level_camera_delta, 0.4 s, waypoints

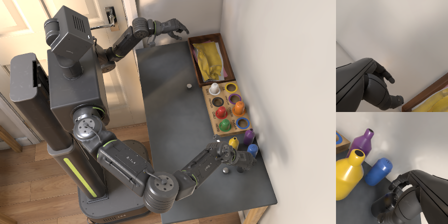R 216 1262 522, 7 100 1, 99 -7 8, 48, tips 13 9 105, 20 70 105, 5 69 105, -8 34 55, -18 33 50. L 0 1115 1085, 60 79 12, -77 62 -15, 17, tips 12 -19 105, 13 -61 106, 5 -36 62, -8 -34 55, -18 -33 50. Base. Camera 1311, -5 85 52, 100 6 0

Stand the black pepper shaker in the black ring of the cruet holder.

R500502500500500500494t500504500i500496500m500496500r500500500l500500500 L500500500500500500501t500500500i500499501m500500499r500500499l500500499 B500500500
